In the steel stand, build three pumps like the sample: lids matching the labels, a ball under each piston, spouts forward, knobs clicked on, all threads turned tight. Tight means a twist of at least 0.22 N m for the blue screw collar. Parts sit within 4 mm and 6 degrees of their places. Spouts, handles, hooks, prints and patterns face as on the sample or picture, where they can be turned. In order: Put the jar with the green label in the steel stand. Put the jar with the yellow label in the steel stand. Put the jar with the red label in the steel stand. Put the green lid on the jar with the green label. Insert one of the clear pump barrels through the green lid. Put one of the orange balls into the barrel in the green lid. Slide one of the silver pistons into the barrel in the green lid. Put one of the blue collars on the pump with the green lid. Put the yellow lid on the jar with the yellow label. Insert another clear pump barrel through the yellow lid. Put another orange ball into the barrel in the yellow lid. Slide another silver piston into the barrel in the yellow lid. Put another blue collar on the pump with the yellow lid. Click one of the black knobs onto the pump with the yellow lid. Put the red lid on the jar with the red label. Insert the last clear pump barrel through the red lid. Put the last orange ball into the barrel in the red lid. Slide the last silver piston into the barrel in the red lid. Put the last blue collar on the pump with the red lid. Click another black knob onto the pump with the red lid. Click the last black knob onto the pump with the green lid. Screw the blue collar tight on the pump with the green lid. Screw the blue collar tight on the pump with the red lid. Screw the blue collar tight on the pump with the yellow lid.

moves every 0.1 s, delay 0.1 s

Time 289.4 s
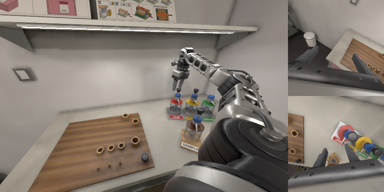C529 R556573396495599509577498563055e584540327 L383557252450554568581500559110e403534143 E452529

R484508476495481499500
R484509476495481500500
R485509476494482500500
R485510476494482500500
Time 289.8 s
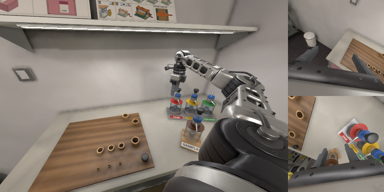C529 R549576385495600500556503583055e586541325 L383557252450554568581500559110e403534143 E452529

R484510476495481501500
R484510476495481502500
R485510477494482502500
R485510477494482502500
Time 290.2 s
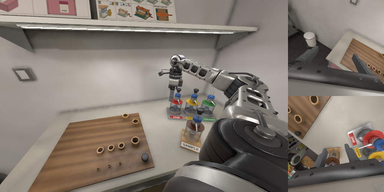C529 R542581375496599491530510595055e588541324 L383557252450554568581500559110e403534143 E452529

R485510477494482503500
R485510476495482504500
R485510476495482504500
R485510477494482504500
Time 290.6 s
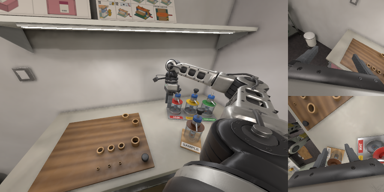C529 R536585365496598481503519598055e588541324 L383557252450554568581500559110e403534143 E452529

R485510477494482504500
R485510477495482505500
R484510476495482505500
R484510476495482505500
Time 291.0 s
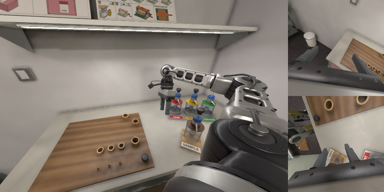C529 R529590354496596472475526593055e587541324 L383557252450554568581500559110e403534143 E452529

R485511477494482506500
R485511478494482507500
R485511477494483507500
R485511477495483507500
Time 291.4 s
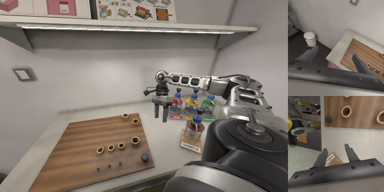C529 R522594344497593463448530580055e585542326 L383557252450554568581500559110e403534143 E452529

R485511478495483507500
R486512477494483508500
R486513478494484509500
R486513478494484509500
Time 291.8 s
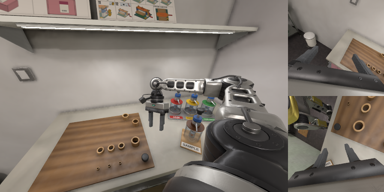C529 R516599334497589455426528561055e582543328 L383557252450554568581500559110e403534143 E452529

R486513478495484509500
R486514479495484509500e489501508 Le501500500
R486515479494484509500e487501509
R487515481495485510500e487502508
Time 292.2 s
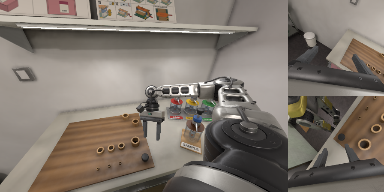C529 R510605324498585447410522539055e578544331 L383557252450554568581500559110e403534143 E452529

R488518481494485511500
R489519483494486511500
R491520487495487510500
R495517491496489508500
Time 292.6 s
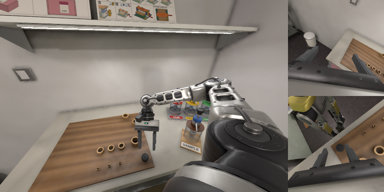C529 R504613316498579439402509516055e572546335 L383557252450554568581500559110e403534143 E452529

R498514495497492506500
R499508498499496504500
hold
hold
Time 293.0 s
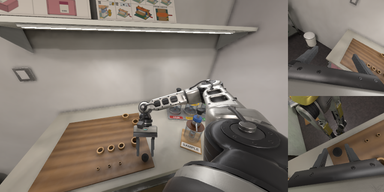C529 R503619313498576436400500503055e569549336 L383557252450554568581500559110e403534143 E452529

R500508501
R500516501
R501517501
R500514501
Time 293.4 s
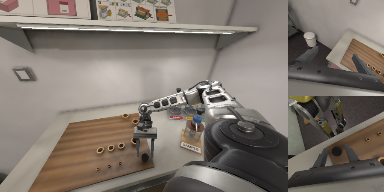C529 R503623314498577436400500503055e568550337 L383557252450554568581500559110e403534143 E452529

R500508500
R500503500
hold
R500500500500500500460
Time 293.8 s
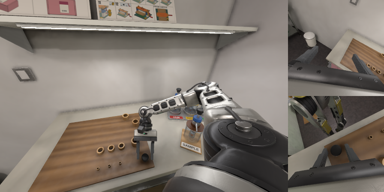C529 R503626314498577436400500503055e567551337 L383557252450554568581500559110e403534143 E452529

R500500500500500500460
R500500500500500500460
R500500500500500500490
R500500500500500500490
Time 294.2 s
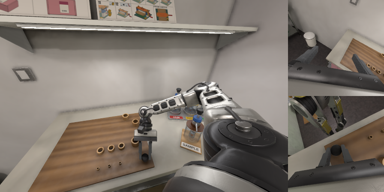C529 R503626314498577436400500503033e567551337 L383557252450554568581500559110e403534143 E452529

R500500500500500500490
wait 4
R500489500500502500500
R500477501500506500500
R502470506500512500500
R506469511499516500500
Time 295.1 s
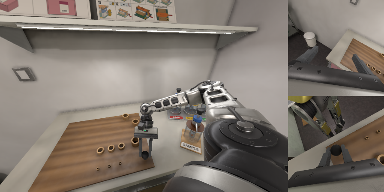C529 R503620315494577436400500510033e570549336 L383557252450554568581500559110e403534143 E452529

R509470516499519500500
R512473519500519500500
R514477522500519500500
R516480524500519500500
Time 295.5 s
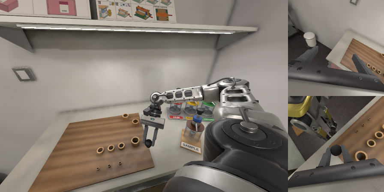C529 R507608322476577441407500537033e582544329 L383557252450554568581500559110e403534143 E452529

R517482526500519500500
R517483526500519500500e520498481
R518484527500519500500e518499481
R519486527500519500500e516500482
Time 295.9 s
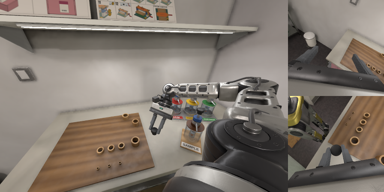C529 R515599333460577450422500562033e592541320 L383557252450554568581500559110e403533143 E452529

R521487527500519500500
R521488527500519500500
R521488528500519500500
R522489528500519499500
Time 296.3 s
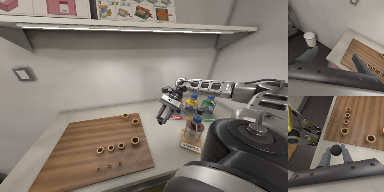C529 R524594345447577463443499582033e598541312 L383557252450554568581500559110e403533143 E452529

R523489527500519499500
R524490527500519500500
R524490527500519500500e507501488
R525490526500519500500e506502489
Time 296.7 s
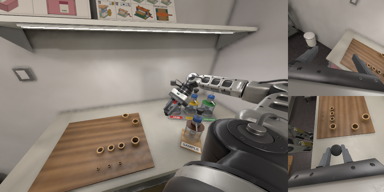C529 R534589357439577480469500595033e602540306 L383557252450554568581500559110e403534143 E452529

R526490525500519500500
R526490525500520500500
R527490524500520500500
R528490524501519500500
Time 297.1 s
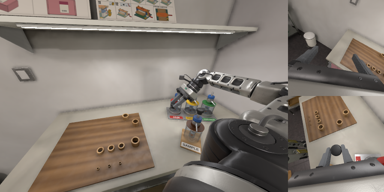C529 R545585368436577498498500600033e604540301 L383557252450554568581500559110e403534143 E452529

R529490523501519500500
R530490522500519500500
R530489521500519500500e502498495
R531490520500519499500e502498495
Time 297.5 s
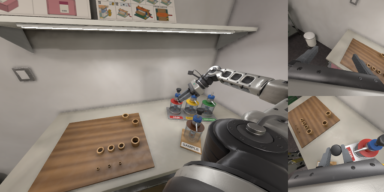C529 R558580378438576517526500596033e606538298 L383557252450554568581500559110e403533143 E452529

R532490519500519499500e502498495
R532490519500519500500
R532490518500519500500
R533490517501519500500
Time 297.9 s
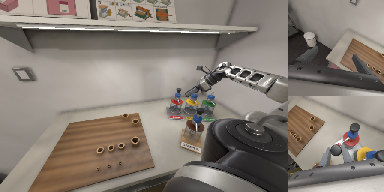C529 R572575386445577534553500585033e606537296 L383557252450554568581500559110e403533143 E452529

R534490516501519500500
R535490516500520500500
R535491515500520500500
R535492515500519500500
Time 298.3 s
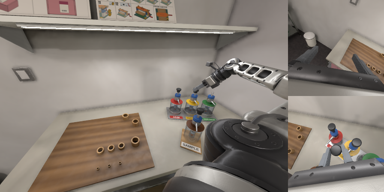C529 R587571393457577548575500566033e607534295 L383557252450554568581500559110e403534143 E452529

R536493514500519499500
R536493513500519499500
R537494512501519500500e498496503
R538496512501519500500e498500506
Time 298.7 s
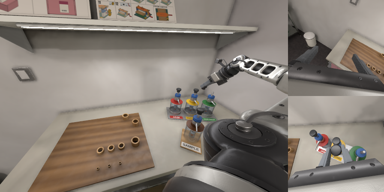C529 R603568399473577558591500542033e606531296 L383557252450554568581500559110e403533143 E452529

R538498512500520500500
R537501512500520500500
R534507510500518499500
R530512508500517499500
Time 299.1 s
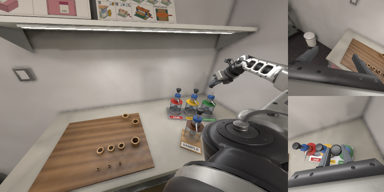C529 R620568404491577564599500514033e604530300 L383557252450554568581500559110e403534143 E452529

R519516505500513500500
R508516502500508500500
R502510500
hold
